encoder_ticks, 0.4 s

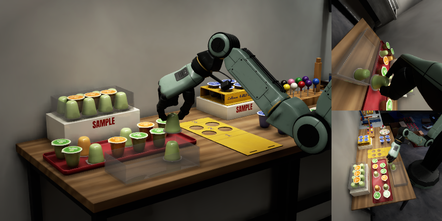R joints 16 23 105 17 -86 -60, 699 -124 123, 29 -36 -89, 77 64 0, 14, tips 19 34 149, 20 81 150, 8 53 77, -14 51 68. Torso joints 624. Camera 9 1258 588, 44 -85 -28, -89 -46 -1
2229,2307,3240,2236,1075,1369,14,19,34,149,20,81,150,8,53,77,-14,51,68,624

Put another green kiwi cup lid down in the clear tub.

2173,2263,3296,2313,1029,1294,0,20,44,147,21,71,148,8,54,76,-14,51,68,625
